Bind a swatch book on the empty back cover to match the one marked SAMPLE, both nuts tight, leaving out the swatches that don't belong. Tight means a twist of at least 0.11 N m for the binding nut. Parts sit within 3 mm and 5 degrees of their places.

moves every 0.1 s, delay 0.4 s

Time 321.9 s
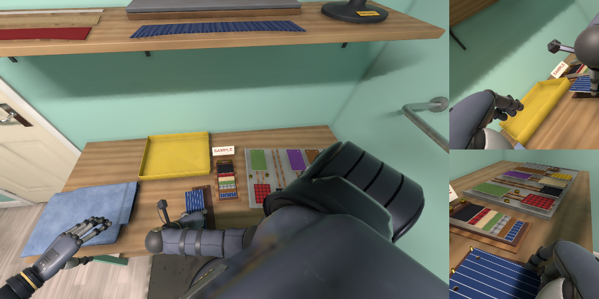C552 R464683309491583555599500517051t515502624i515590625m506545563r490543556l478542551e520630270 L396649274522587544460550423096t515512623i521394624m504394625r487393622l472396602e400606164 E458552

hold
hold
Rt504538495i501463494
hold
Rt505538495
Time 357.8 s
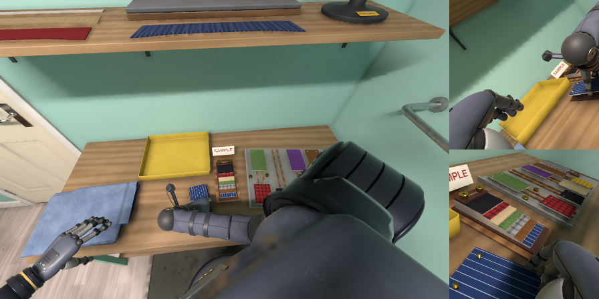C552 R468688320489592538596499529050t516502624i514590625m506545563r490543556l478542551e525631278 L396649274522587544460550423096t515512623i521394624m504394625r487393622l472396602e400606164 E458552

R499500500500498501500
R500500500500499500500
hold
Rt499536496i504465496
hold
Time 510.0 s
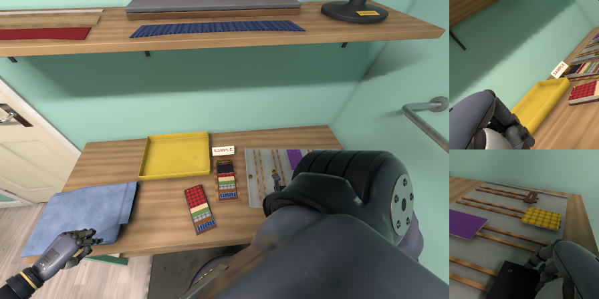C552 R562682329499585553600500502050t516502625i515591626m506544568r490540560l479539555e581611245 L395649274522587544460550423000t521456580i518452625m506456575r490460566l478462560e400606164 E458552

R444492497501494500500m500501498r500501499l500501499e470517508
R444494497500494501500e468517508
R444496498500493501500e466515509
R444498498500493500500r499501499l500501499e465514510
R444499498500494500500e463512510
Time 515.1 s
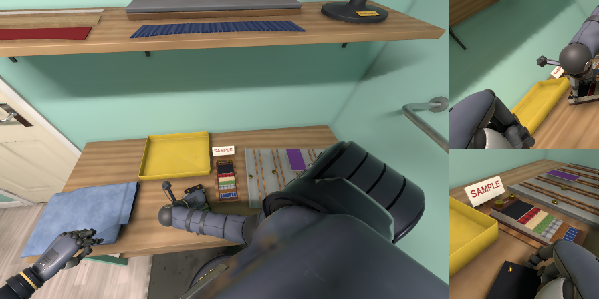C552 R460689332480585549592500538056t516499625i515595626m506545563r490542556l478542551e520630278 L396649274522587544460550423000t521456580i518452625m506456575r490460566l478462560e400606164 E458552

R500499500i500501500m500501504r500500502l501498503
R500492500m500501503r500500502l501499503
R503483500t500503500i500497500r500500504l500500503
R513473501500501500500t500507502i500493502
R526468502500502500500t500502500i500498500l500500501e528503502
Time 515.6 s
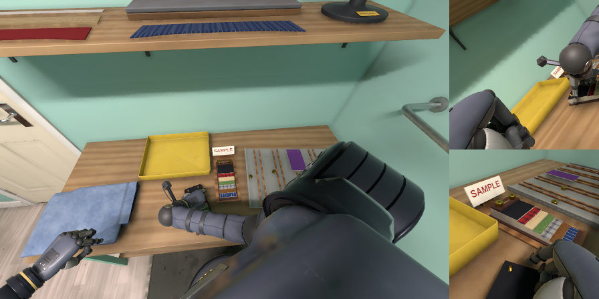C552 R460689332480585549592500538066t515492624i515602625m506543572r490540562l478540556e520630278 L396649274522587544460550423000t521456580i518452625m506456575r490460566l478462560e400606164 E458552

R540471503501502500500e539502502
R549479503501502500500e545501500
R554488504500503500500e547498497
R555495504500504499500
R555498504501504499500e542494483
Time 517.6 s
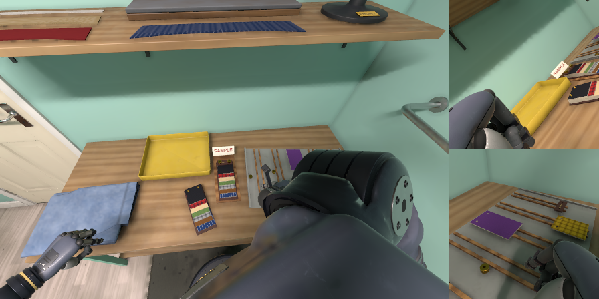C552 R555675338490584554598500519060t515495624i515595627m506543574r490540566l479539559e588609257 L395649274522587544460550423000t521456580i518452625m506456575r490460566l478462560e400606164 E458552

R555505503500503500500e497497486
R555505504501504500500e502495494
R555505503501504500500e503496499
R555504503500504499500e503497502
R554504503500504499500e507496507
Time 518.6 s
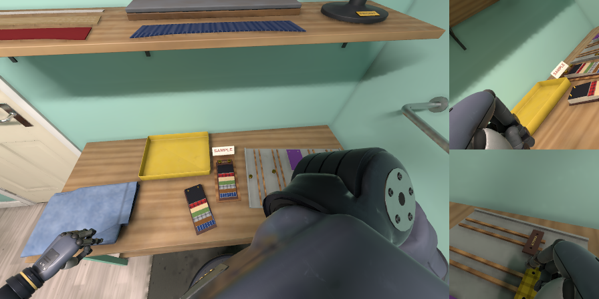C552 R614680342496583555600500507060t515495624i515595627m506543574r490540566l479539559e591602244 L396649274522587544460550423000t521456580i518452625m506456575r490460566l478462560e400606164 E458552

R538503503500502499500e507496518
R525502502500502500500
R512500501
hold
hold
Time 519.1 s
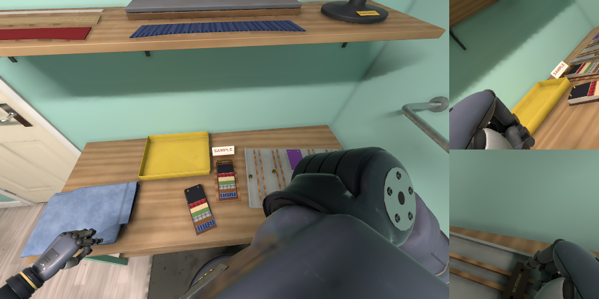C552 R642683344499583556600500502060t515495624i515595627m506543574r490540566l479539559e598598253 L395649274522587544460550423000t521456580i518452625m506456575r490460566l478462560e400606164 E458552

hold
Rt500497500i500507498
hold
Rt500501500i500504499
Rt500508501i500498500
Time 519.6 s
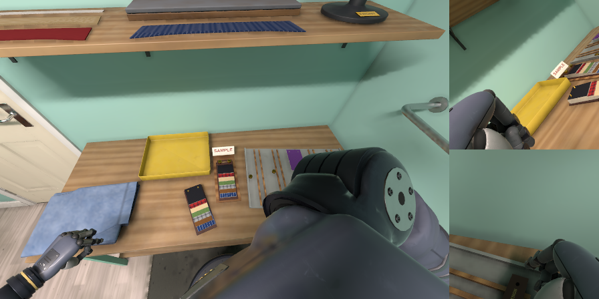C552 R647683344500583556600500500060t515495624i515595627m506543574r490540566l479539559e600597257 L396649274522587544460550423000t521456580i518452625m506456575r490460566l478462560e400606164 E458552

Rt500502500i500502499
Rt500507502i500496501m500500499r500500499
R500501500t500497499i500506498m500500501r500500501
R500504503t500505501i500501500m500500499r500500499
R500508506t500514501i500491501m500500497r500500497l501501498
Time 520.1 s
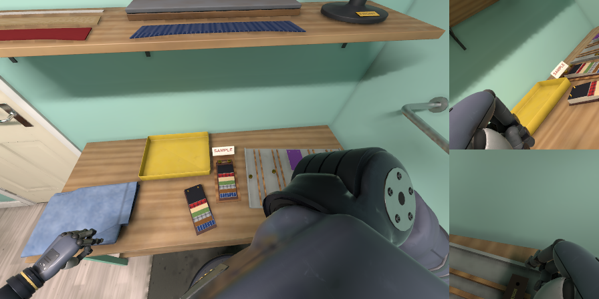C552 R647683344500583556600500500057t515497625i515594627m506543574r490540566l479539559e599597257 L396649274522587544460550423000t521456580i518452625m506456575r490460566l478462560e400606164 E458552

R499514508t501524501i501480502
R499518507500501500500i501483501m500500497r500500497l501500497
R500517504t500483498i500515497m500500503r500500502l500500502
R499515500t498484498i499518497r500500503
R499516500t497486498i498509497
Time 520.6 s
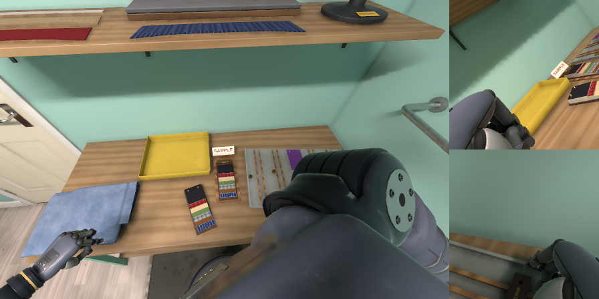C552 R647685346500583556600500500045t515506626i515588628m506544572r490540564l479539558e599599258 L395649274522587544460550423000t521456580i518452625m506456575r490460566l478462560e400606164 E458552

Rt498497498i499499498l500500501
Rt500506500i500492500m500500499r500500499l500500499
Rt499510500i500492500m500500497r500500498l500500498
Rt499512500i500490500r500500497l500500497
R500501500t498510500i500488500m500500497
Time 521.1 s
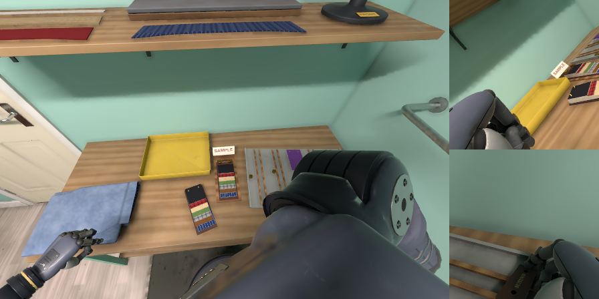C552 R647691348501583556600500499051t516501625i515592626m506543574r490540566l479540560e595604263 L396649274522587544460550423000t521456580i518452625m506456575r490460566l478462560e401606164 E458552

R501494500t498511500i500485500m500500497r500501498l500500498
R498486500t499511500i500483500m500500497r500501498l501501498
R486477498500499500500t500514499i500486499m500500497r500501498l501501498e511484483
R471473497500498500500t501515499i501485499m500500497r500500497l501501498e509484476
R457480495500497500500t500510499i501488499m500500497r500500497l500500498e500493474
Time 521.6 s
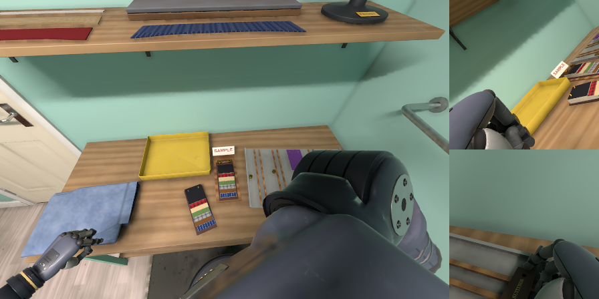C552 R647691348500583556600500499045t516506624i516590625m506544571r490540563l478539557e595604263 L396649274522587544460550423000t521456580i518452625m506456575r490460566l478462560e400606164 E458552

R449490495500497500500t500505500i501491499m500500497l500500498e491503476
R445495496500496500500t500501500i500493499m500501498r500501498l500501498e487508480
R445496496500496500500t500500501i500495500m500501500l500501499e485509482
R445497496500496500500i500496500m500500502r500501501l500500501e485510484
R445497495501496500500t500501500i500497500m500499503r500500503l500499502e484511487
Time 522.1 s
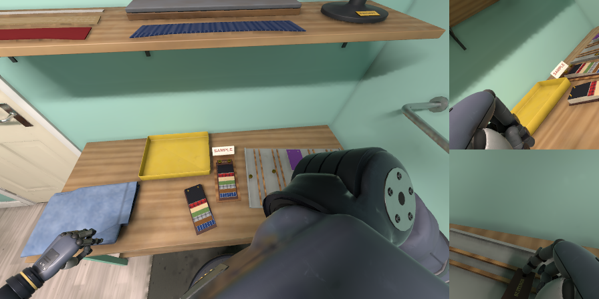C552 R633681346499583556600500502037t515513624i516585626m506544566r490541559l479541553e598598254 L396649274522587544460550423000t521456580i518452625m506456575r490460566l478462560e400606164 E458552

R444496495501496500500t500501500i500498500m500499504r500499503l501499503e483511488
R445495496500497501500m500500504r500499503l501499503e482511490
R445496496500497501500i500499500r500499503e482513492
R445496496500496500500t500501500m500500502l500499502e489509498
R445496496500496500500m500500502r500500502e496506505
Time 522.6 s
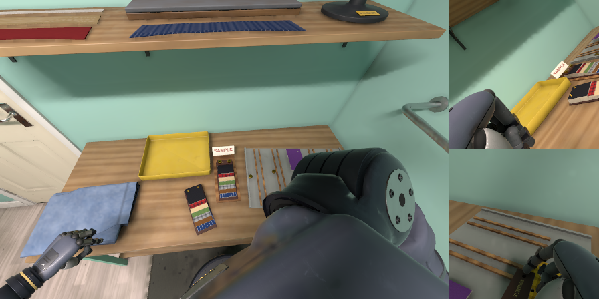C552 R603678343496583556600499509040t515509624i515585625m506544567r490542560l478541554e590603244 L396649274522587544460550423000t521456580i518452625m506456575r490460566l478462560e400606164 E458552

R446496496500496500500t500498500i500502500l500500501e501505512
R445497495500496501500t500496500i500503500m500500503r500500502l500500502e496509512
R447496496500497501500m500500503e495510515
R466497498500498500500t500498500r500500502e497506512 L500500500
R488499499l500500501e500502506
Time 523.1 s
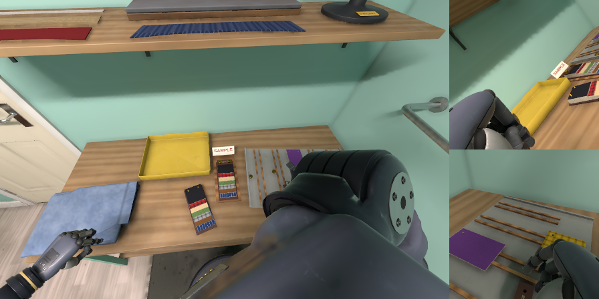C552 R574676341492583555599499515039t515510624i515584625m506544571r490541563l479539557e583608242 L396649274522587544460550423000t521456580i518452625m506456575r490460566l478462560e400606164 E458552

hold
hold
R502500500500497499500t500505500i500494500
R503501501499494498500t500502500i500498500
R505502501498490497500t500510500i500490500m500500499r500500499l500500499
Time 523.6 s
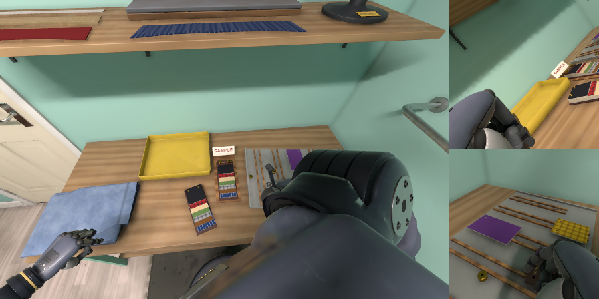C552 R556675339490583555598499518044t515506624i515587625m506544574r490541566l479539559e582612247 L396649274522587544460550423000t521456580i518452625m506456575r490460566l478462560e401606164 E458552

R508503501497486496500t500502500i500497500m499500500r500499500l501500500
R510503502496483496500t500503500i500495500m499500500
R510503502496483496500t500503500i500498500m500500501e526478512
R510503502496483495500m501500500e525477514
R510503502497482495500t500504500i500498500e523477514
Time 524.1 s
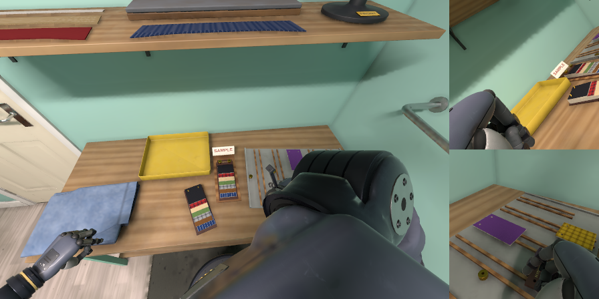C552 R558675340487584552596497529035t515512625i515580626m506544574r490541566l478539559e585610248 L396649274522587544460550423000t521456580i518452625m506456575r490460566l478462560e400606164 E458552

R509503502497482495500t501511498i501487498m500500499r500501499l500500499e522477514
R509503501496482495500t500501500i500499500m499500500r499500500l499500500
R509503502496483495500
R510503502497483495500t499496501r500500501l500500501
R509503502497482496500
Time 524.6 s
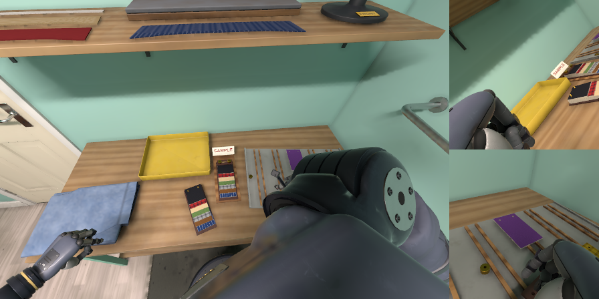C552 R562677340480589541581492558028t515517624i515576625m506544574r491540566l479539559e598598254 L396649274522587544460550423000t521456580i518452625m506456575r490460566l478462560e400606164 E458552

R509503502496482495500m501500500e514478521
R509503502496483495500e512479522
R509503502496483495500e510480520
R509503503497483495500e508482519
R509503503497482495500e506484517
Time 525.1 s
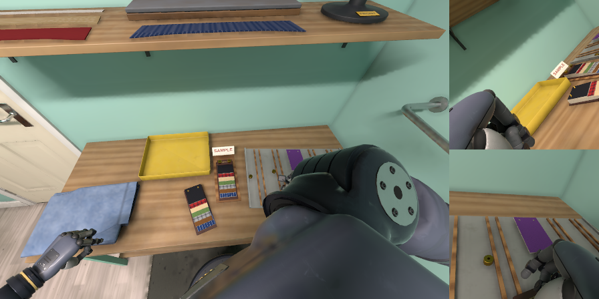C552 R567679341477593527557490582028t515517625i515576626m506544574r490540566l479539560e607587262 L396649274522587544460550423000t521456580i518452625m506456575r490460566l478462560e400606164 E458552

R509504502496482495500e503491504
R509504502496483495500e501498494
R509503501496483496500e500501491
R508502501497482496500e500500495
R508503501497483495500e500500500
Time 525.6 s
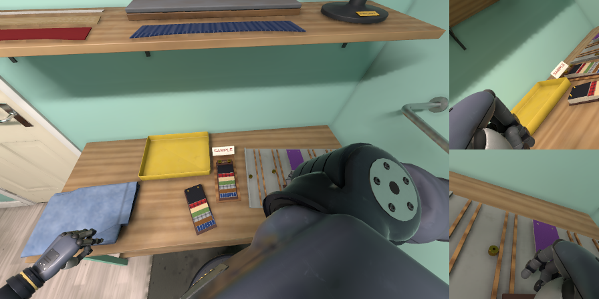C552 R572681342479597514526492596028t515517625i515576626m507544574r490540566l479539560e611577272 L396649274522587544460550423000t521456580i518452625m506456575r490460566l478462560e400606164 E458552

R508504502497485495500e500500504
R506502503498488497500e500500505
R504501501498492498500e501498504
R502500500499496499500
R501500500500498499500
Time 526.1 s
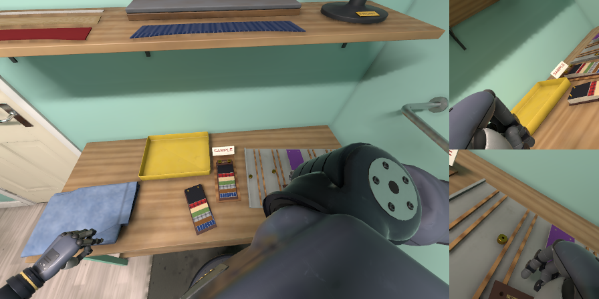C552 R577683342486599501495498600028t515517625i515576626m507544574r490540566l479539560e612577271 L396649274522587544460550423000t521456580i518452625m506456575r490460566l478462560e400606164 E458552

R500500500
hold
R499501500
R499508500
R500515500
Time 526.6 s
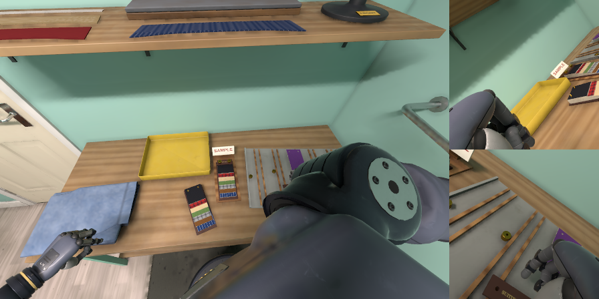C552 R578683342488599498484500599028t515517625i515576626m507544574r490540566l479539560e612576272 L396649274522587544460550423000t521456580i518452625m506456575r490460566l478462560e400606164 E458552

R500517500
R500515500
R500509499
R500503499
R500501499
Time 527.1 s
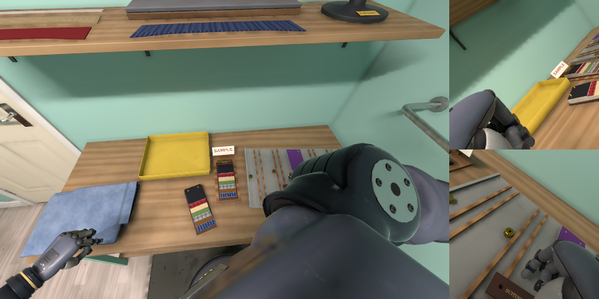C552 R578688342488599498484500599028t515517625i515576626m507544574r490540566l479539560e611579272 L396649274522587544460550423000t521456580i518452625m506456575r490460566l478462560e400606164 E458552

Rt500509500i500491500
Rt501512500i500488500
Rt501504499i500498499
Rt501511498i501492498m500500498r500500498l500500498
Rt501517496i502486496m500500497r500500497
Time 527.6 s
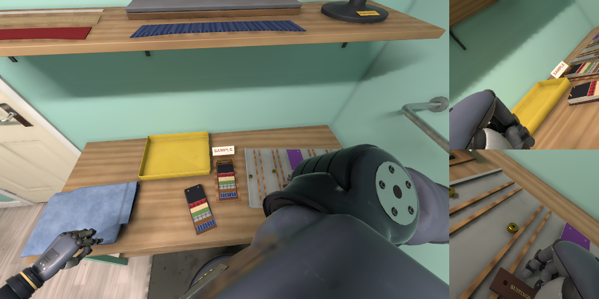C552 R578691342488599498484500599027t515518625i515575626m507544574r490540566l479539560e609582273 L396649274522587544460550423000t521456580i518452625m506456575r490460566l478462560e400606164 E458552

Rt501519495i502483495m500500497l501500497
R499498501i502485496m500500497r500500497
R499493501m500500497r500500497l501501497
R493491501501500498500t501511497i501489497m500500497r500500497
R482493500501500494500t501506499i500493499m500500497r500500497l500500498
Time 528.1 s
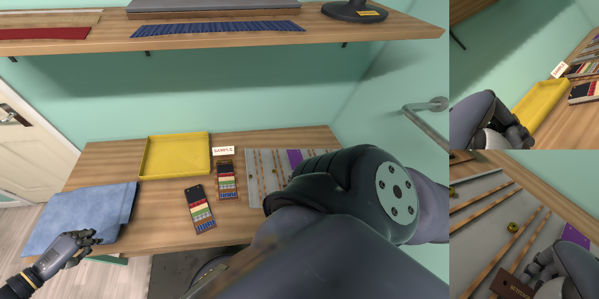C552 R578691342488599498484500599014t515526624i516566625m507544572r490540564l479539558e609582273 L396649274522587544460550423000t521456580i518452625m506456575r490460566l478462560e400606164 E458552

R476496501501500492500m500500497r500500497l500500498
R478499501501500493500m500500497l500500498
R485504501501500495500m500500497r499501498l500501498
R493508500
R498507500t500504499i500496499m500501500
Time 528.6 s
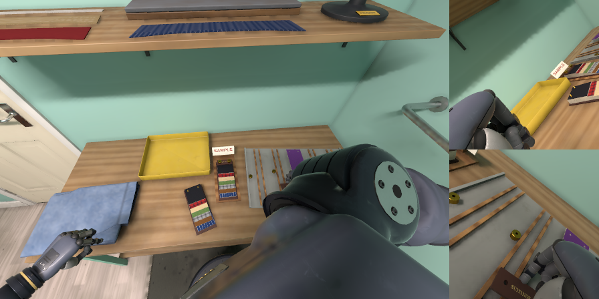C552 R573688342494600499484500599014t515526624i515567625m507544567r491540560l479540554e609582271 L396649274522587544460550423000t521456580i518452625m506456575r490460566l478462560e400606164 E458552

Rt500501500i501500500m500500502r501499501l500499501
Rt500499500i500502500
Rt500497500i500503500
Rt500496500i500504500
Rt500492500i500508500m500500502r500500502l500500502
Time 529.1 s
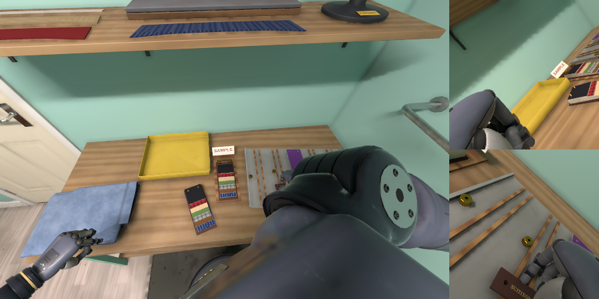C552 R568690343500600500484500599015t515526624i515567626m507544564r490541558l479541552e607588270 L396649274522587544460550423000t521456580i518452625m506456575r490460566l478462560e400606164 E458552

Rt500492500i500507500m500500505r499500503l500500504
Rt500493500m500500506
Rt499495500i500502500m499500505r500500502l501499504
Rt498496500i500502500m499500503r500500502
R500497500m500500502r500500502l500500502
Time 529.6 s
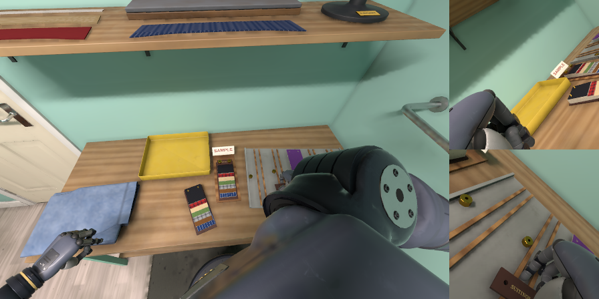C552 R568690343500600500484500599024t516520624i515574626m507544567r491540560l478540554e607588270 L396649274522587544460550423000t521456580i518452625m506456575r490460566l478462560e400606164 E458552

R500489500r500500502
R501485499501503501500t498489500i500508500m500500501r500500502
R501488497502507502500t499483500i500516500
R501493497503511503500t500483500i500519500r500501501e495507479
R501497497503515505500t501490500r500501501
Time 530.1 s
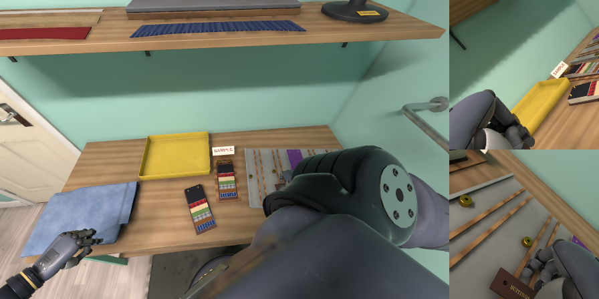C552 R568689343500600500484500599032t516514624i515578626m506544574r490540564l479539559e607588270 L396649274522587544460550423000t521456580i518452625m506456575r490460566l478462560e400606164 E458552

R501499498504517506500
R500499498504517506500
R500499498504517505500
R501499498504517505500
R501499498504517505500
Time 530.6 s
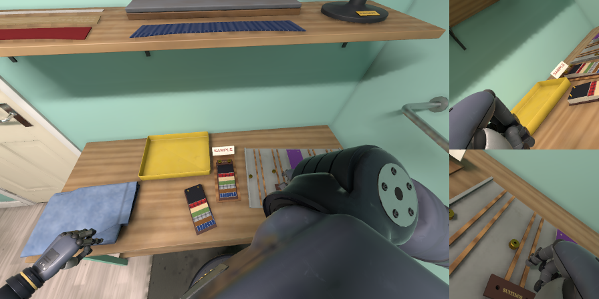C552 R568685342494600505503496600061t515495625i515599626m506544574r490540566l478539559e606589262 L396649274522587544460550423000t521456580i518452625m506456575r490460566l478462560e400606164 E458552

R501499498504517505500
R500500498505518506500
R500500498505518506500
R500499498504517505500e470516483
R500499498504517505500
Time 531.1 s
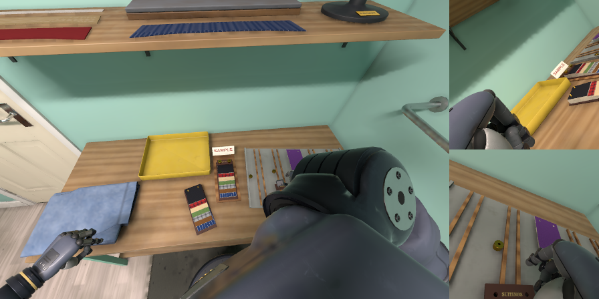C552 R568684341487598515535490593062t515495625i515599626m506544574r490540566l478539559e594600246 L396649274522587544460550423000t521456580i518452625m506456575r490460566l478462560e400606164 E458552

R500500498504517506500e470513488
R500501497504517506500e475511491
R500500497504517505500e480508494
R500500497504517505500e482508495
R500500497504517505500e484507497
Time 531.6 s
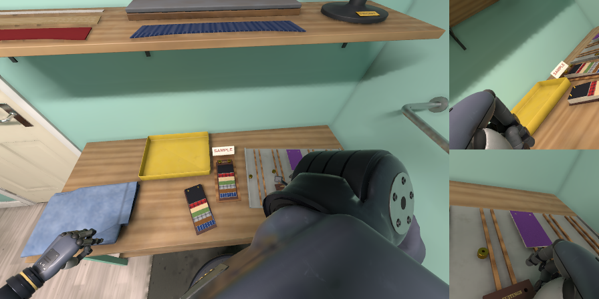C552 R568684341484595528564489576062t515495625i515599626m506544574r490540566l478539559e578609236 L396649274522587544460550423000t521456580i518452625m506456575r490460566l478462560e400606164 E458552

R500500498504517505500e486507498
R500500498504517505500e487506500
R500500498504518506500e488505501
R500500497504517506500e491505502
R499500498504516505500e493505503
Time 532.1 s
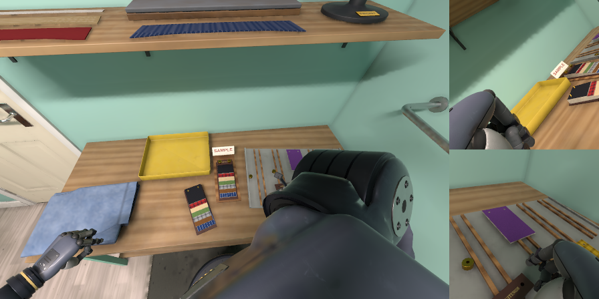C552 R569683339485591539585492552062t515495625i515599626m506544574r490540566l478539559e567614232 L396649274522587544460550423000t521456580i518452625m506456575r490460566l478462560e400606164 E458552

R499500498503514504500e495504503
R500500499502510503500e498502503
R500500500501506502500
hold
hold
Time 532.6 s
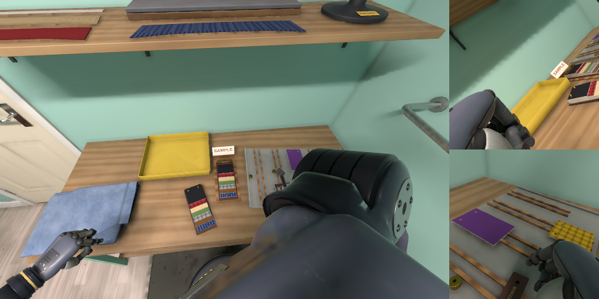C552 R569683339490586550597498523062t515495625i515599626m506544574r490540566l478539559e561617233 L396649274522587544460550423000t521456580i518452625m506456575r490460566l478462560e400606164 E458552

hold
R500504503e505501505
R499508507501501500500e508503512
R499513509e510504516
R499517509500501500500e510504517
